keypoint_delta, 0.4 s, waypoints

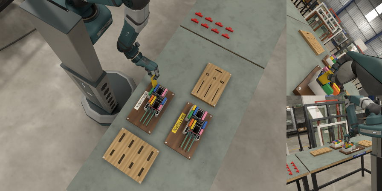R 73 959 454, 23 92 -30, 85 -35 -41, 6, tips 16 35 124, 21 56 126, 4 56 126. Base. Camera 1960, 2 94 33, 100 -2 0

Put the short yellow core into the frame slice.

R499506502507498495498501500t501514495i499491496m500494497
